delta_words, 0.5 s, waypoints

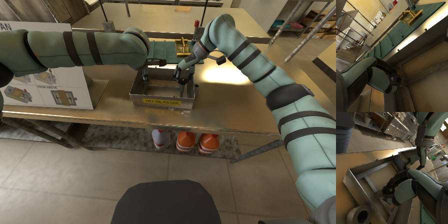R 72 328 388, 1 100 -1, -99 1 -13, 23, tips 13 22 104, 21 57 106, 5 57 105. L -96 327 402, 0 100 0, 23 0 -97, 22, tips 13 -22 104, 20 -55 106, 5 -57 105. Base. Camera 1286, 1 83 56, 100 -1 0

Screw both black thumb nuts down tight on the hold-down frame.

R left 1 up 1 tipaway 1 cw 60 close 15t501514497i498491498m500493498 L left 1 away 1 cw 60 close 15t501485495i499509498m500508498 B500500500
